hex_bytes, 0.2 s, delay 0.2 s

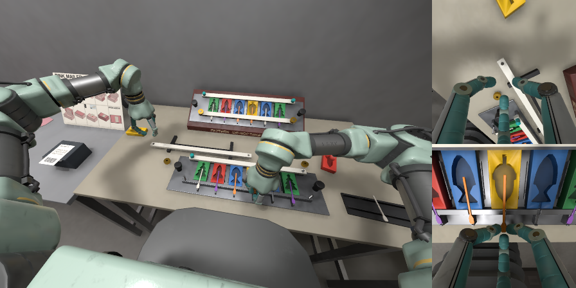R 136 479 217, 0 100 0, 77 0 -63, 9, tips 0 -14 146, 11 6 146, -9 6 144. L -289 424 477, 0 100 0, 15 0 99, 34, tips 0 25 147, 22 -12 147, -22 -12 147. Base. Camera 541, 0 73 68, 100 0 0

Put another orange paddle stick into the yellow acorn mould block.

80680F84E7FE7FF7D5FFF800800800800800800800800800800800800800800800C2A800800800800800800800800800800800800
